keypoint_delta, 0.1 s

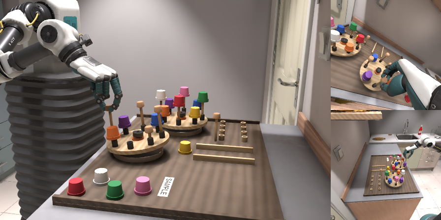R -147 216 831, 14 99 1, 92 -13 -37, 11, tips 16 34 124, 24 60 126, 6 59 125, -10 43 56, -22 41 51. Base. Camera 350, 0 26 96, 100 0 0

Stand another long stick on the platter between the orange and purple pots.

R500509499509498499489502507t502519494i498490497m500492497r500500500l500500500 B500500500
